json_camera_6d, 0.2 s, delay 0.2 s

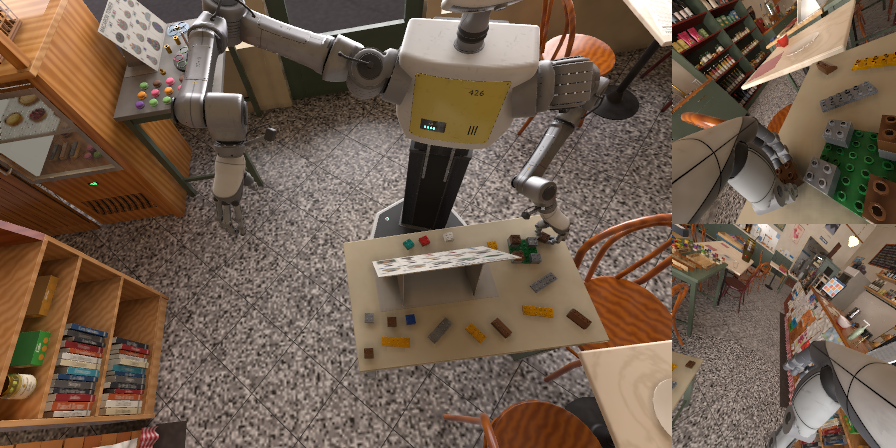R -214 -38 851, 11 46 88, -26 87 -42, 104, tips 9 -10 133, 25 112 135, 6 113 135, -11 113 131. L 774 47 1294, 11 46 88, -79 -50 36, 26, tips 15 -29 134, 26 -71 135, 6 -71 135, -11 -44 63. Base. Camera 1268, -11 -45 -88
{"right": {"position": [-0.214, -0.038, 0.851], "rotation": [0.959, 0.184, -0.216, -0.261, 0.870, -0.418], "gripper": 0.104, "thumb": [0.009, -0.010, 0.133], "index": [0.025, 0.112, 0.135], "middle": [0.006, 0.113, 0.135], "ring": [-0.011, 0.113, 0.131]}, "left": {"position": [0.774, 0.047, 1.294], "rotation": [-0.604, 0.735, -0.308, -0.790, -0.499, 0.356], "gripper": 0.026, "thumb": [0.015, -0.029, 0.134], "index": [0.026, -0.071, 0.135], "middle": [0.006, -0.071, 0.135], "ring": [-0.011, -0.044, 0.063]}, "base": [0.000, 0.000, 0.000]}

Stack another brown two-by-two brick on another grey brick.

{"right": {"position": [-0.213, -0.038, 0.851], "rotation": [0.959, 0.185, -0.215, -0.261, 0.870, -0.418], "gripper": 0.104, "thumb": [0.009, -0.010, 0.133], "index": [0.025, 0.112, 0.135], "middle": [0.007, 0.113, 0.135], "ring": [-0.011, 0.113, 0.131]}, "left": {"position": [0.773, 0.039, 1.279], "rotation": [-0.611, 0.731, -0.304, -0.784, -0.506, 0.359], "gripper": 0.011, "thumb": [0.018, -0.061, 0.122], "index": [0.023, -0.055, 0.130], "middle": [0.006, -0.055, 0.128], "ring": [-0.011, -0.045, 0.061]}, "base": [0.000, 0.000, 0.000]}
